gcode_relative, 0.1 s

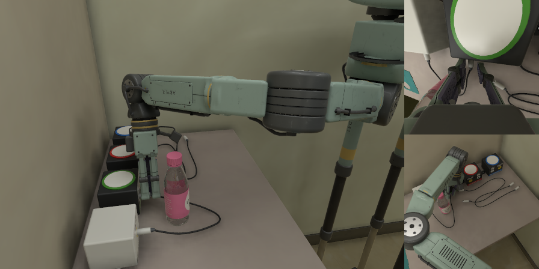R 772 -53 53, 3 31 -95, -9 -95 -31, 24. Base. Camera 792 509 464, -24 -87 -43, -96 27 -1

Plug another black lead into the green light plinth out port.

G91 G1 X-1.6 Y0.3 Z3.3 A0.0 B0.0 C0.2 S25.2
